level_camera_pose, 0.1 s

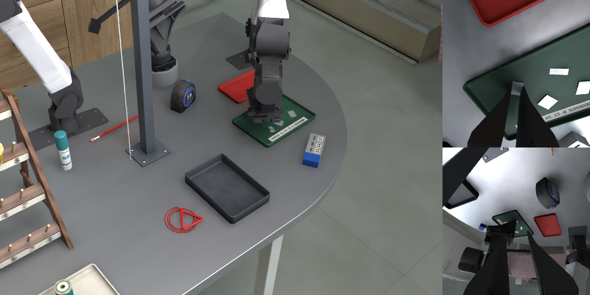R -108 653 1042, 48 88 -2, -40 23 89, 30. L 131 850 1063, 1 100 0, 100 -1 9, 14. Camera 866, 3 67 74, 100 -4 0
R473663510548588498460523589030 L533712516501600500600499509014

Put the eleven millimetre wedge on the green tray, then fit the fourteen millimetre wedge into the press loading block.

L533712516501600501600499508013
